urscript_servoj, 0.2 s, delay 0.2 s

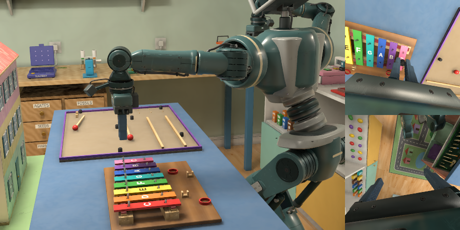R joints 138 59 -110 120 -59 97 -121, 340 -241 228, 0 0 -100, 0 100 0, 110. L joints 78 132 -78 79 -82 94 9, 35 719 123, 1 0 -100, 87 -50 1, 13. Torso joints 248. Base. Camera -964 1408 505, 73 -63 -26, -66 -75 -2
servoj([2.4117, 1.0349, -1.9252, 2.1031, -1.0251, 1.6965, -2.1150]) # right
rq_move(0) # right
servoj([1.3603, 2.3051, -1.3673, 1.3848, -1.4305, 1.6333, 0.1488]) # left
rq_move(225) # left
set_torso([0.248])
set_base([0.000, 0.000, 0.0000])

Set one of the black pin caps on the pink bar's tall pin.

servoj([1.3778, 2.3040, -1.4145, 1.3889, -1.4355, 1.5979, 0.1471]) # left
rq_move(255) # left
set_base([0.000, 0.000, 0.0001])
